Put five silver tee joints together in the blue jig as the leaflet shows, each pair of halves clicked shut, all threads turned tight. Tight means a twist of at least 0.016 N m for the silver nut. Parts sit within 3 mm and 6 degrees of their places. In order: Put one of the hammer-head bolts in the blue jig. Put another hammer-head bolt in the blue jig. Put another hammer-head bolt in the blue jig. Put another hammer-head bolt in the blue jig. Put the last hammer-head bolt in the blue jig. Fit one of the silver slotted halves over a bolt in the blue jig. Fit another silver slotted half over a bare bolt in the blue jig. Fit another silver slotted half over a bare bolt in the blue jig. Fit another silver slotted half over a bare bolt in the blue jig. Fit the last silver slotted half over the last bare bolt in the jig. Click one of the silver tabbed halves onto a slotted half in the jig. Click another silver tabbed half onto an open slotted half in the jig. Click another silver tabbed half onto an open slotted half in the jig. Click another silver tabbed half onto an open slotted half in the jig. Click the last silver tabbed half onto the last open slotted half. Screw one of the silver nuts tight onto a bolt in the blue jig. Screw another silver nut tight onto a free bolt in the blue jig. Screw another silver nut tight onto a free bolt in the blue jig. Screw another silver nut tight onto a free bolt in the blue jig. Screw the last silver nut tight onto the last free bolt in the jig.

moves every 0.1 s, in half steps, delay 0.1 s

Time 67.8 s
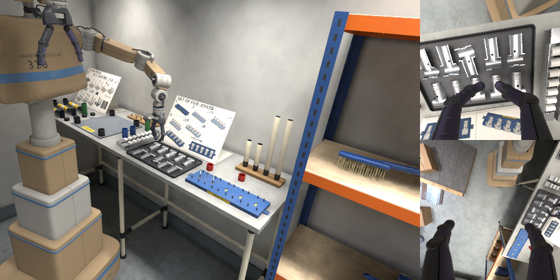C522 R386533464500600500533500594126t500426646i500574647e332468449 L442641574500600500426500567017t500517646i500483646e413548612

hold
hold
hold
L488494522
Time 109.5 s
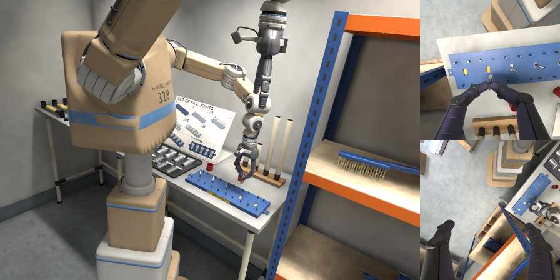C522 R533533411500600500506500600126t500426646i500574647e485468382 L548636491500600500423500564001t500509646i500492647e525544533

L501516496
L502526494
L501534496
L499540498
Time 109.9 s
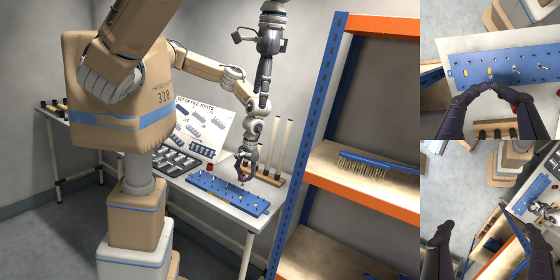C522 R533533411500600500506500600126t500426646i500574647e485468382 L549641490500600500423500564001t500509646i500492647e525547530

L498538499
L498532499
L498524501
L498516501
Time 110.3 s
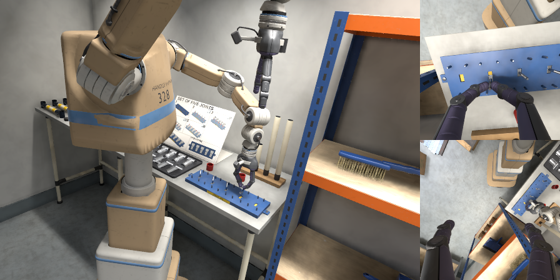C522 R533533411500600500506500600126t500426646i500574647e485468382 L549650489500600500423500564001t500509646i500492647e523552527

L498508499
hold
L496498501
hold
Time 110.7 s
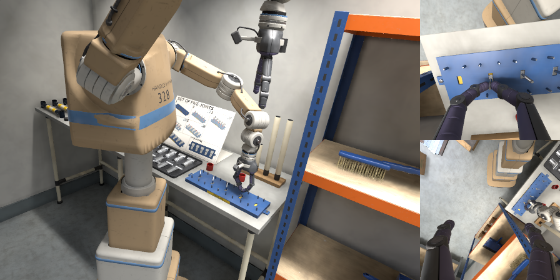C522 R533533411500600500506500600126t500426646i500574647e485468382 L549652489500600500423500564001t500509646i500492647e523553527

hold
hold
L498498501500498500500
L498498501500494500500
L498500499
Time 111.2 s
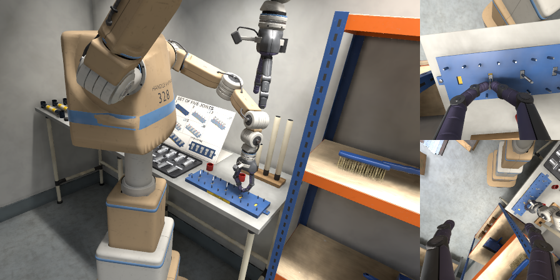C522 R533533411500600500506500600126t500426646i500574647e485468382 L549652489500600500422500563001t500509646i500492647e522553527

L498502499
L496502501
L496504501
L498504501
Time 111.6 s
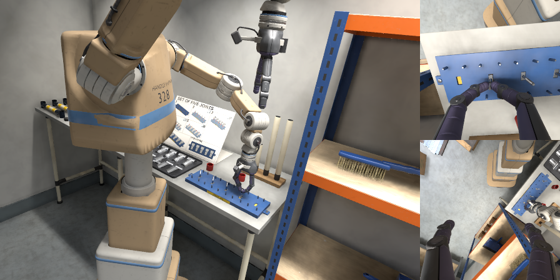C522 R533533411500600500506500600126t500426646i500574647e485468382 L549653489500600500421500562001t500509646i500492647e522554526

L498502501
hold
hold
L498498501
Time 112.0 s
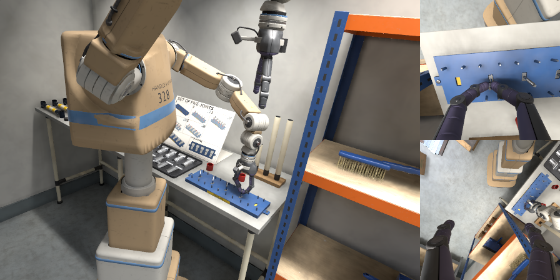C522 R533533411500600500506500600126t500426646i500574647e485468382 L549654489500600500421500562001t500509646i500492647e522554526

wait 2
Lt500495498i500508497
Lt500498499i500503499
Lt500501500i500499500
Lt500503500i500497500
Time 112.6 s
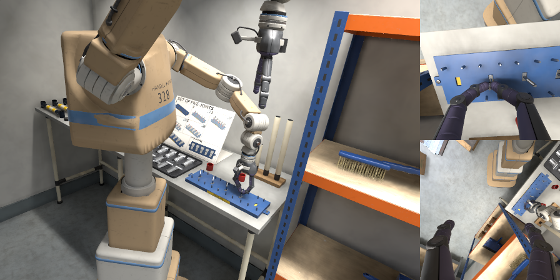C522 R533533411500600500506500600126t500426646i500574647e485468382 L549654489500600500421500562003t500510646i500491647e522554526

Lt500505500i500495500
Lt500508500i500492499
Lt500505500i500494500
Lt500502500
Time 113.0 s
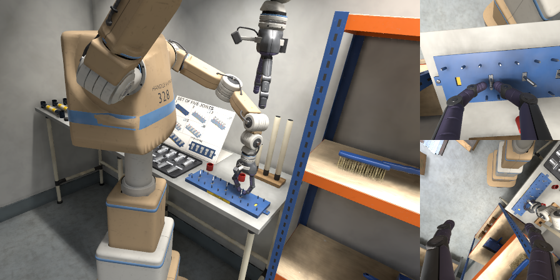C522 R533533411500600500506500600126t500426646i500574647e485468382 L549654489500600500421500562016t500517646i500484646e522555526

L496496501i500499500
L496494501
L498488501
L498476501
L498466501
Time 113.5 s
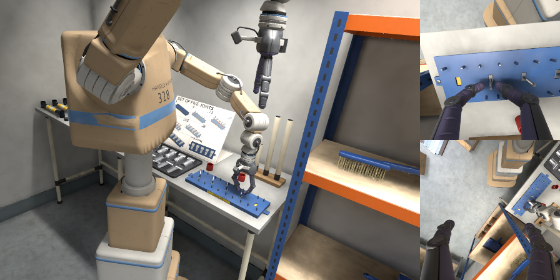C522 R533533411500600500506500600126t500426646i500574647e485468382 L549652489500600500421500562017t500517646i500484646e522553527

L498456501
L498452501499500502500
L498460501
L496472501
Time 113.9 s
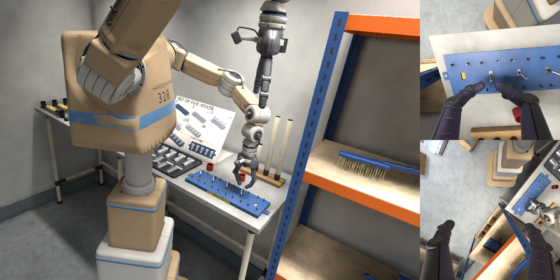C522 R533533411500600500506500600126t500426646i500574647e485468382 L549644489500600500421500562017t500517646i500484646e524549530

L498484501
hold
hold
hold
